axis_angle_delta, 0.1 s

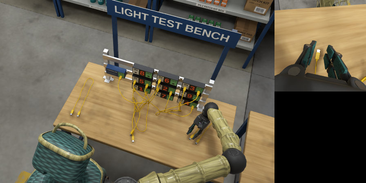R 612 -598 896, -38 32 -87, 65 76 0, 36. Base. Camera -191 -265 2591, 54 4 -84, 11 -99 3

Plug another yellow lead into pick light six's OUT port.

position: 0.4 -0.8 -0.9; rotation: 0.01 -0.02 1.00 3.8
base: 0.0 0.0 0.0
